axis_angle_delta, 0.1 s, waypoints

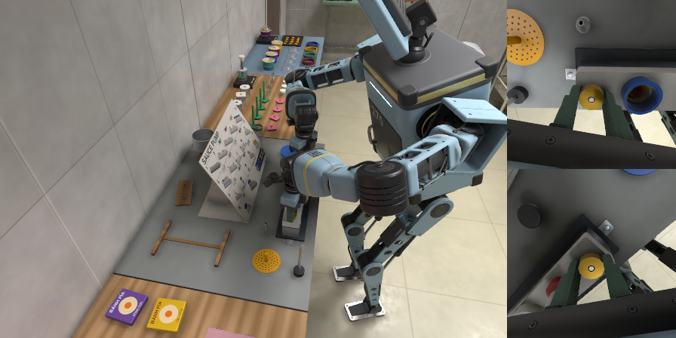R 350 -94 97, -1 0 -100, -79 -61 0, 31. L 445 180 97, 0 0 -100, -52 -85 0, 31. Base. Camera 630 904 916, -7 -76 -64, -99 11 -3

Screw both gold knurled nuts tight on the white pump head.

right position: 0.1 -0.1 0.0; rotation: -0.04 0.01 -1.00 24.5; gripper: 4.1
left position: 0.0 0.0 0.2; rotation: -0.03 0.01 -1.00 16.0; gripper: 4.1
base: 0.0 0.0 0.0
